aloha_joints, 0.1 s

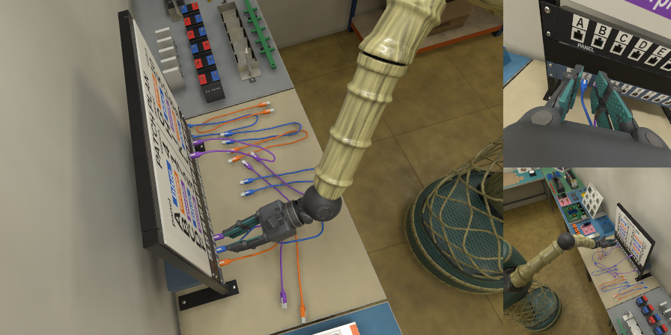R joints 123 12 18 94 24 46 146, 1008 -212 970, 92 -17 -35, -18 -98 0, 25. Torso joints 620. Base. Camera 981 39 1757, -11 -46 -88, -89 43 -12
[2.146, 0.206, 0.313, 1.640, 0.414, 0.802, 2.552, 0.22, 0.620, 0.000, 0.000, 0.000]

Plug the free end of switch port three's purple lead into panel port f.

[2.189, 0.273, 0.316, 1.725, 0.296, 0.795, 2.570, 0.22, 0.620, 0.000, 0.000, 0.000]
